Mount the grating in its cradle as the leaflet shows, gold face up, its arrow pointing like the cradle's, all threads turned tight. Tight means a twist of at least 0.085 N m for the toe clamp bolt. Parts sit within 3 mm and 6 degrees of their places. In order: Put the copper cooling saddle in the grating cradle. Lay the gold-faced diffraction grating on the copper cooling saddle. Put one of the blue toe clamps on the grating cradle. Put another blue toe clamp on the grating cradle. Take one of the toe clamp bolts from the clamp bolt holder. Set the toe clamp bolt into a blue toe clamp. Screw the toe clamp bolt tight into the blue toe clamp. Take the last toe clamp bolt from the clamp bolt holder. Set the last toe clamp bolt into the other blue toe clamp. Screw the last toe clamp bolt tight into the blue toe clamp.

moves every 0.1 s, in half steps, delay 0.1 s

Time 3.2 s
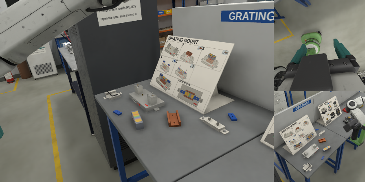C525 R460531279500600500529500404094e490486354

hold
B502500500
B507500500
B513500500
B520500500
B526500500
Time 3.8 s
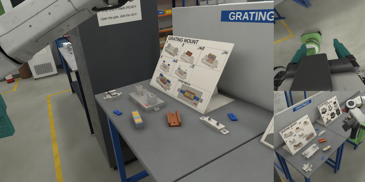C525 R465531280500600500529500404094e496486356

B530500500
B533500500
B536500500
B538500500
B537500500
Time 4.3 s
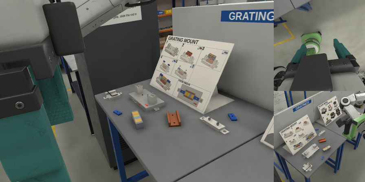C525 R483531286500600500529500404094e513486361

B535500500
B532500500
B528500500
B522500500
B516500500
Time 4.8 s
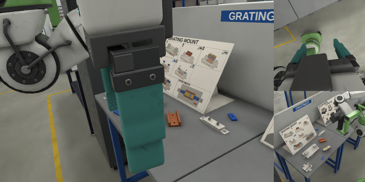C525 R498531290500600500529500404094e529486366

B509500500
hold
hold
hold
R500500500
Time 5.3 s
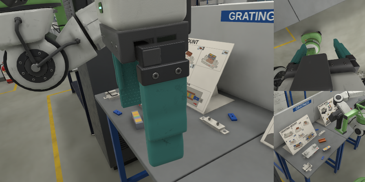C525 R500531291500600500529500404094e531486367

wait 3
Re508516494
Re516532487
Re520542481
R500502504500500500471
R504508514500498500500
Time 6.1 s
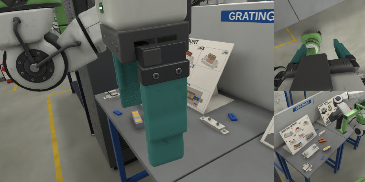C525 R500531291500600500529500404094e534493364

R506514530500494500500
R509528553500490500500
R513538573500486500500e476516593
R517546586500480500500e459506618
R518550594500476500500e449516621
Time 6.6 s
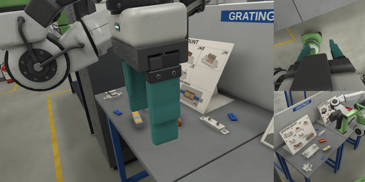C525 R503538304500600500537500407065e529497383

R519552596500474500500
R519552596500474500500
R519550596502470499500
R519550596502468499500
R519550596500468500500e414566595
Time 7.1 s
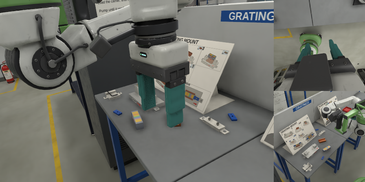C525 R508552329500600500559500419065e513509412

R519552596500468500500e413588582
R521552595500466500500
R521550595502464499500e407590557
R519550596503464501500e400574551
R501500497502500499500
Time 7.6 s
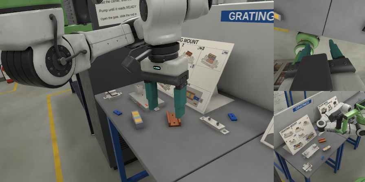C525 R512562348500600499576499435065e497524427

hold
hold
R500498500
hold
R501500502
R506510504500498500500
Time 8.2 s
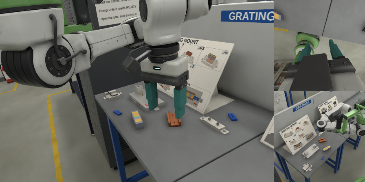C525 R512563348500600499576500435065e496525427

R514526512500496500500
R524548520500490500500e474530515
R533566532500484500500e461530521
R537574547500480500500e449526524
R536574559500476500500e441524525
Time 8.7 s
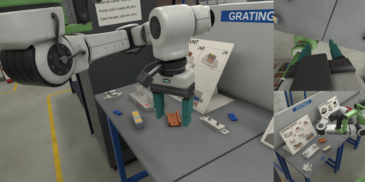C525 R519576355499600499582500443065e488531431

R532568569500472500500e435524526
R526560576500472500500
R519552585499470498500
R515544591501470497500
R509534598502470499500
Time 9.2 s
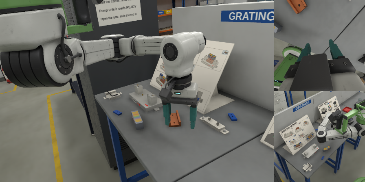C525 R525592376500600499594500467065e469539437

R505526600502472499500e427502513
R502518601500472500500
R497514601500474500500
R496512597500478500500
R493512586502484499500
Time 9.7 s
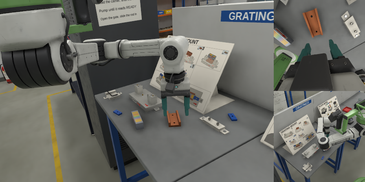C525 R526597402500600499599500490065e452540440

R496518556502490499500e472500501
R498522527
hold
R501504502
R500500500
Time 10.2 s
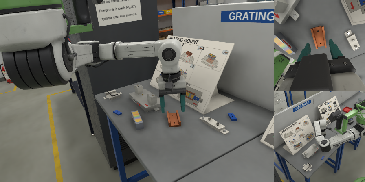C525 R525601410500600500600500494065e448541440

hold
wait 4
R502510504
R503522507500498500500
R502538506
R501548502
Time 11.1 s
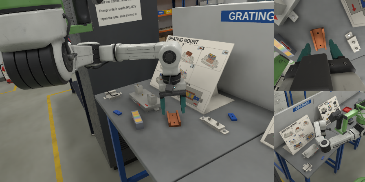C525 R526605411500600500600500495065e448543439

R501542502501500502500
R500526500
R500512500
hold
hold
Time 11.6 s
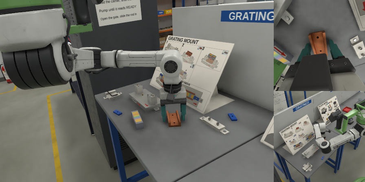C525 R526612411499600500600501495065e448547438

R500498500500500500460
R500498500500500500460
R500498500500500500460
R499500498500500500460
R499500498500500500460
R500500500500500500460
R500500500500500500490
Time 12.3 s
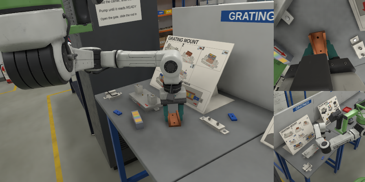C525 R526612411499600500600501495047e448547438

R500500500500500500490
R500500500500500500490
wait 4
R500496500e498490501
R500482500e500478500
R500464500e498462501
R499448498e498452501
R499438498e499444503
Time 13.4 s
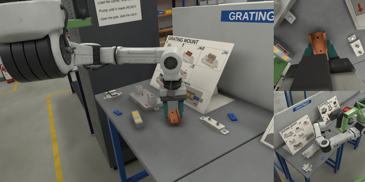C525 R526606411499600500600501495047e448540438

R500436500e499444503
R500442500e499448503
R500452500e498456501
R500468500e499464498
R500486500e499482498
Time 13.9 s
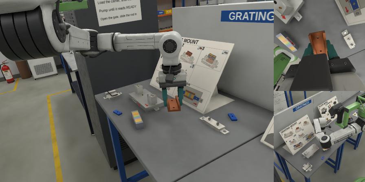C525 R526593411499600500600501495047e448528438

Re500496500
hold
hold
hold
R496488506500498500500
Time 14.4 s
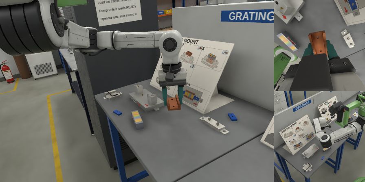C525 R526593411499600500600501495047e448528438

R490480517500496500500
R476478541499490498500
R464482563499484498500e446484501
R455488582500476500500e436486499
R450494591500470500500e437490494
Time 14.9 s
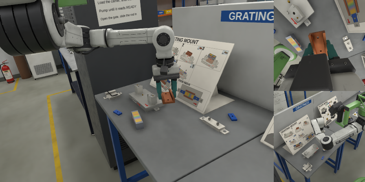C525 R519589423500600499600500506047e438525438

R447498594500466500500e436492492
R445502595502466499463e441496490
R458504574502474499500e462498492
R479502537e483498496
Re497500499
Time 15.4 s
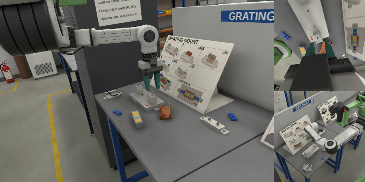C525 R508590443501600500595500530030e426524437

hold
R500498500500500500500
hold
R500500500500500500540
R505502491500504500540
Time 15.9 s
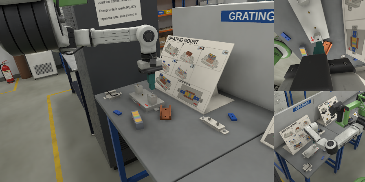C525 R508589443501600500595500530000e426524437

R513504479500508500540
R523508462500518500540
R530512448500528500540
R534514442500536500540
R535518444500538500540e539506505
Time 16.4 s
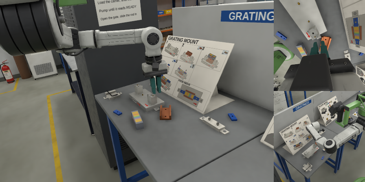C525 R515592432500600500600500507026e432526437

R529530451500538500540e538508503
R526542459500536500534e535516500
R516544471500526500500
R507536486500512500500
R501522497500504500500
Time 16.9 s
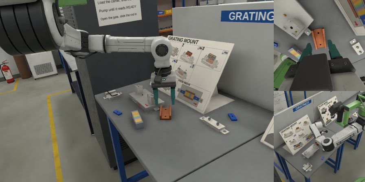C525 R520602424500600500599500485065e439530437

hold
hold
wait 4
R500508500
R499518498
R499532498
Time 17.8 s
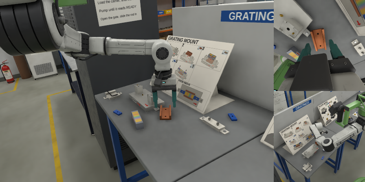C525 R520604424500600500599500485065e439532437

R500540500
R500534500
R500520500502500499500
R499508498
hold
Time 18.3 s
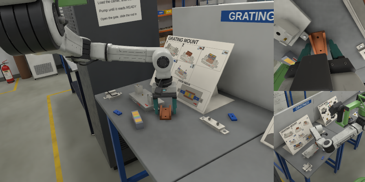C525 R520611424500600500599500485065e439536435

R498500501
R498500501500498500460
R500500500500498500460
R500500500500500500460
hold
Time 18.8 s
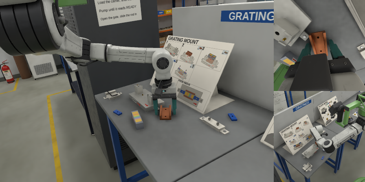C525 R520612424500600500599500486065e439536435

R500498500
R500498500500500500460
R500498500500500500460
R500500500500500500490
R500500500500500500490
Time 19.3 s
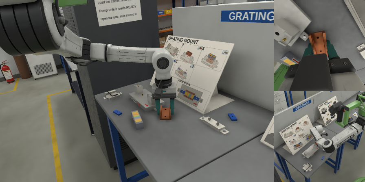C525 R520612424500600500599500485047e439536435

R500500500500500500490
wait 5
R500486500e502488504
R498468501500498500500e499476507
R496436506500490500500e494464511
R490410513500482500500e483458511
R483398531500474500500e474452511
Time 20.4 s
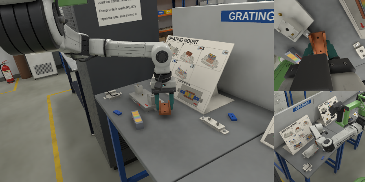C525 R519600426500600500600500492047e438530437

R471404549500468500500e462450507
R458424570500464500500e451458501
R449442585500462500500e446468497
R443462596500462500500e449478493
R443480596500464500500e457486492
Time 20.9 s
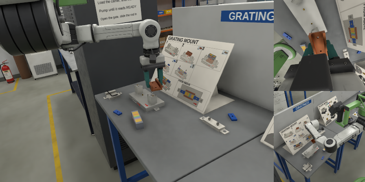C525 R508583444500600500597500524047e425520437

R449516585500468500500e465506489
R459554567500472500500e477526488
R476580541502480499500e491540489
R490582517502488499500e502544490
R500564500e506534493
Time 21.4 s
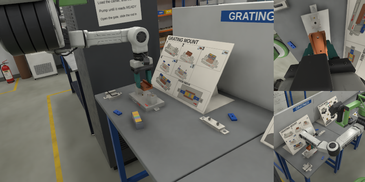C525 R499596459500600500590500544047e421527434

R501540497
R501518497
hold
hold
hold
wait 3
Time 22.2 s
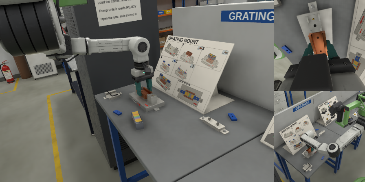C525 R499602459500600500590500544047e421530434

hold
R500498500
R500502500
R502504499501500502500
R502506499
R500508500
R498510501
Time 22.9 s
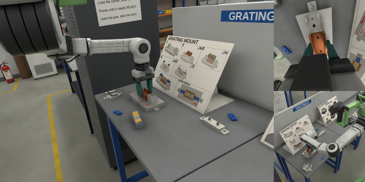C525 R500604459499600501590500544047e422531434

R500508500
R500506500
hold
hold
R499502498500500500514
hold
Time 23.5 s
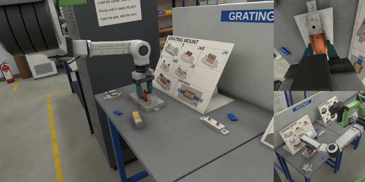C525 R500606459500600500590500544047e422532433

hold
hold
hold
hold
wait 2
R500486500
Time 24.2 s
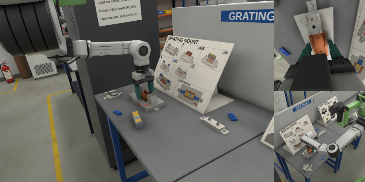C525 R499606459500600500590500544061e422532433

R500470500500500500487
R495450493500502500500
R488440481500504500500e480464504
R474444450500510500500
R461458419498514501500
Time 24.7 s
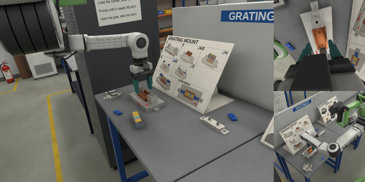C525 R497595454500600501591500541051e417526434

R458480401498516501500
R461496393498516501500e449500478
R469508387498518501500e464506481
R480514387498518501500e477512486
R497522395498514501500e497526493
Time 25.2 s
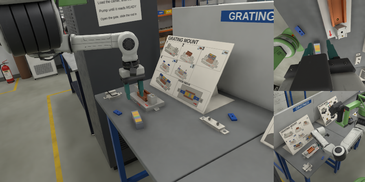C525 R488593427500600500596500527048e406527429

R506528411500510500500e514528498
R508530442500506500500
R505528472498504501500
R503518492
hold
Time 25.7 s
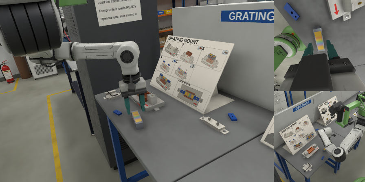C525 R489600414499600500598501522048e408532428

hold
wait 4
R499508498
R499518498
R499530498
R500538500501500497500
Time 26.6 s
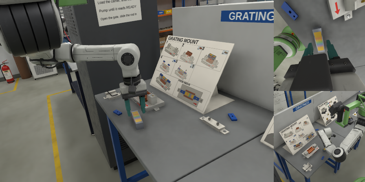C525 R489604413499600500598501522048e408534427

R500532500
R500520500
R500508500
hold
hold
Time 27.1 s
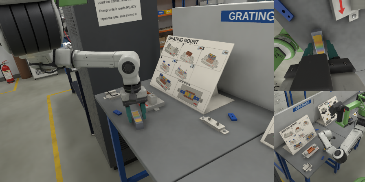C525 R489609413501600500598499522048e408537426

R500500500500500500460
R500500500500500500460
R500500500500500500460
hold
hold
R500498500500500500462
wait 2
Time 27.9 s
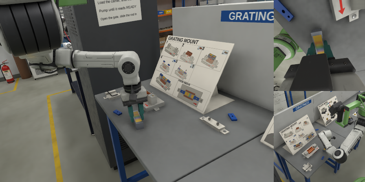C525 R489609414501600500598499522030e408537426

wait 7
R499496498
hold
hold
hold
R500488500
R501472502
R502448514500496500500e501468513
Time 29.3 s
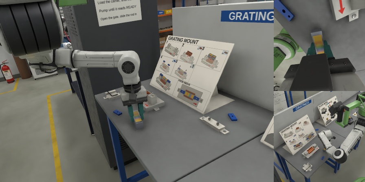C525 R489607413501600500598499522030e408536426

R507432532500492500500
R514432559500490500500
R519446581500486500500
R522460597500484500500
R522472604500482500500e525474518
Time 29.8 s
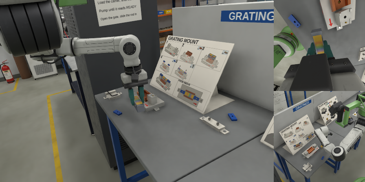C525 R492592427500600500595500530030e410527431

R523478605500484500500
R523480605502484499500
R522488597502488499500
R518498584502490499500
R510512554
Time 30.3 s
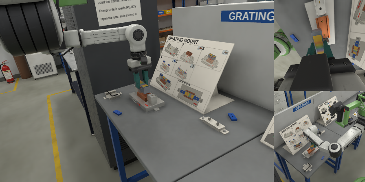C525 R499588456500600500590500544030e419524435

R506520524e512502503
R500516504e504504500
R500504500e500500500
hold
hold
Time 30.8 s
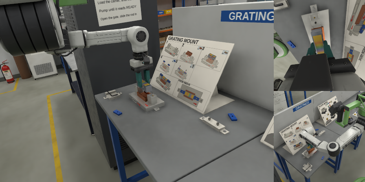C525 R499591459501600500590499544030e420525435

hold
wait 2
R500502500498498501500
R500504500
R502508499
R500512500
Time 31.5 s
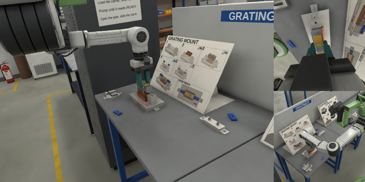C525 R500592459500600499589500545030e421525435

R500518500
R500522500
R499528498
R501530497
R500524500
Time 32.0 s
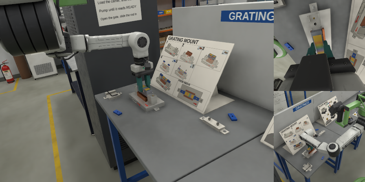C525 R499599459500600500589500545030e421529434

R500520500
R499510498
hold
hold
R499502498498500501514
hold
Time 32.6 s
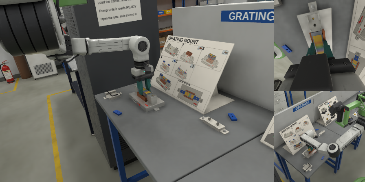C525 R500601459500600500589500545030e421531434

hold
R500500500
hold
hold
hold
